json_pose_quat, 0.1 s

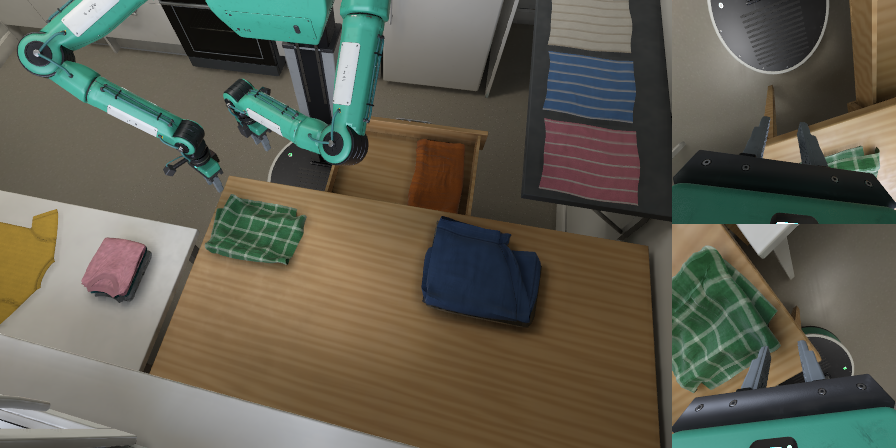R 443 -176 875, 11 5 -99, -45 -89 -10, 38. L 267 -77 872, 5 8 -100, 47 88 9, 38. Base. Camera 993 463 1984, -40 -19 -90, -24 97 -9
{"right": {"position": [0.443, -0.176, 0.875], "rotation": [0.037, -0.970, 0.233, -0.050], "gripper": 0.038}, "left": {"position": [0.267, -0.077, 0.872], "rotation": [0.017, 0.243, 0.969, 0.044], "gripper": 0.038}, "base": [0.000, 0.000, 0.000]}

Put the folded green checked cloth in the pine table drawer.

{"right": {"position": [0.451, -0.176, 0.879], "rotation": [0.036, -0.965, 0.254, -0.050], "gripper": 0.060}, "left": {"position": [0.278, -0.071, 0.877], "rotation": [0.018, 0.260, 0.964, 0.044], "gripper": 0.060}}
